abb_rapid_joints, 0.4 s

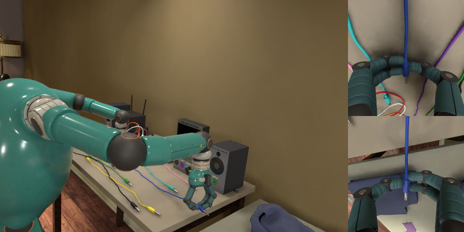R joints 29 86 -25 89 80 -88 17, 388 -566 58, -2 -13 -99, 99 -13 -1, 6, tips 0 -11 128, 12 11 129, -12 12 130. L joints 76 37 -72 93 74 -92 69, 448 103 0, 0 14 -99, -100 3 1, 5, tips 0 11 128, 12 -11 129, -12 -12 130. Torso joints 486. Base. Camera -238 -1085 554, 66 72 -22, 75 -65 9
T_ROB_R: MoveAbsJ [28.9,86.2,-24.8,89.4,80.4,-88.2,17.1], vmax, fine, tool0;
T_ROB_R: g_MoveTo 5.6;
T_ROB_R: Set_thumb [0.0,-11.4,128.0];
T_ROB_R: Set_index [11.5,10.9,129.0];
T_ROB_R: Set_middle [-11.5,11.7,129.6];
T_ROB_L: MoveAbsJ [75.9,37.4,-72.0,93.1,73.9,-92.4,68.8], vmax, fine, tool0;
T_ROB_L: g_MoveTo 5.4;
T_ROB_L: Set_thumb [0.0,11.4,128.4];
T_ROB_L: Set_index [11.5,-10.6,128.9];
T_ROB_L: Set_middle [-11.5,-11.7,130.1];
Set_torso [485.6];
Set_base [0.0,0.0,0.0];

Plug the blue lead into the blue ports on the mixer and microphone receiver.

T_ROB_R: MoveAbsJ [28.8,86.4,-23.9,90.4,81.4,-88.1,18.9], vmax, fine, tool0;
T_ROB_R: g_MoveTo 0.0;
T_ROB_R: Set_thumb [0.0,3.4,117.7];
T_ROB_R: Set_index [11.5,-0.7,122.2];
T_ROB_R: Set_middle [-11.5,-1.9,121.8];
T_ROB_L: MoveAbsJ [76.3,37.3,-71.7,93.2,74.4,-93.1,69.1], vmax, fine, tool0;
T_ROB_L: g_MoveTo 0.0;
T_ROB_L: Set_thumb [0.0,-4.2,117.6];
T_ROB_L: Set_index [11.5,2.0,122.4];
T_ROB_L: Set_middle [-11.5,3.0,121.5];
Set_base [0.1,0.0,0.0];
